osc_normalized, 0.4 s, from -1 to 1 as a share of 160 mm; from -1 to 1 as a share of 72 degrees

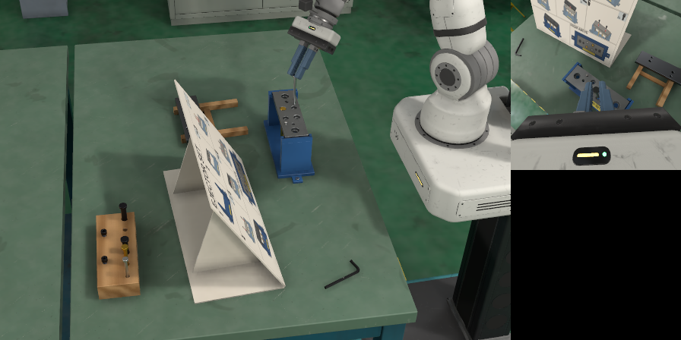R 373 -209 1054, 53 43 -73, 62 -78 0, 10. Base. Camera 807 1393 2195, -16 -74 -66, -98 20 1

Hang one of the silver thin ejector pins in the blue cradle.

[-0.001, -0.002, -0.081, 0.000, 0.000, 0.000, 1.00, 0.000, 0.000, 0.000]
